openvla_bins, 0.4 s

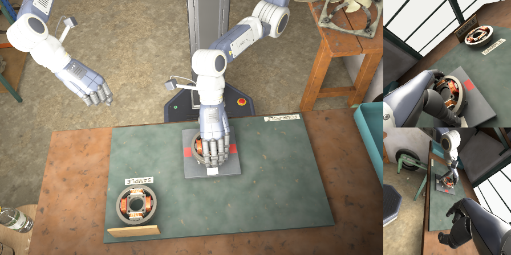R -257 -81 870, 5 52 85, 90 35 -27, 27, tips 15 18 124, 14 76 125, 6 44 74, -10 40 66, -22 40 59. L 47 45 894, 5 53 84, -7 -84 54, 96, tips 15 8 124, 22 -116 117, 4 -117 120, -13 -113 119, -28 -107 101. Camera 1644, -4 -52 -85

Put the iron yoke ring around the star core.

128 128 128 128 128 128 71 128 128 128 128 128 128 128 128 128 128 128 128 128 128 128 128 126 125 128 128 128 255 128 143 119 128 123 124 128 127 126 128 123 125 128 123 124
